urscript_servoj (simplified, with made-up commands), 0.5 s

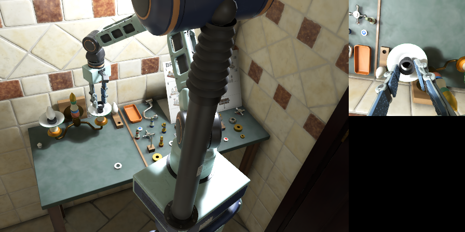R joints 31 58 48 89 -49 57 -157, 584 3 188, 0 0 -100, -16 99 0, 35. Torso joints 422. Base. Camera -355 473 1049, 53 -52 -67, -64 -76 9
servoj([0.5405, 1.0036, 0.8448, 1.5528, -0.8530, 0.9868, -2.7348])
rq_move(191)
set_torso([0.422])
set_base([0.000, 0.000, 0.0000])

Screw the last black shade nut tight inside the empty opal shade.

servoj([0.5370, 1.0074, 0.8400, 1.5542, -0.8578, 0.9778, -2.7297])
rq_move(200)
